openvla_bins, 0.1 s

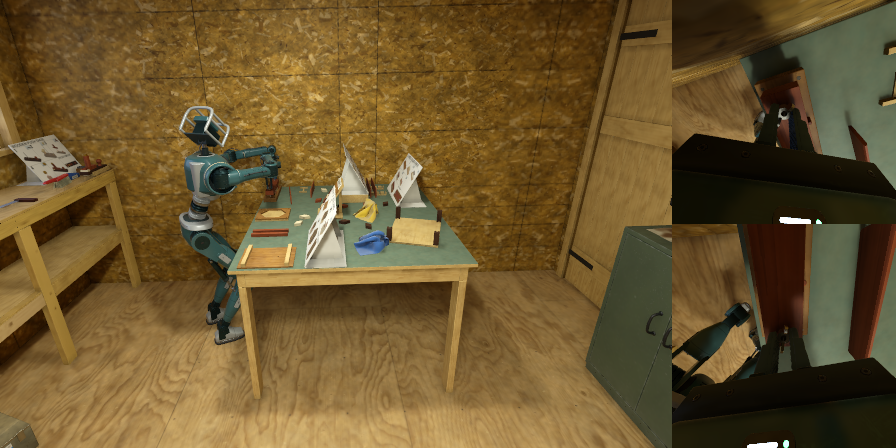R -458 -254 2574, 3 93 38, 98 -10 16, 16. L -463 -351 2805, 2 92 39, 87 18 -46, 16. Base. Camera 839, -2 -92 -38

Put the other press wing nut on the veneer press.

128 128 128 128 128 128 0 128 128 128 128 128 128 0 128 128 128
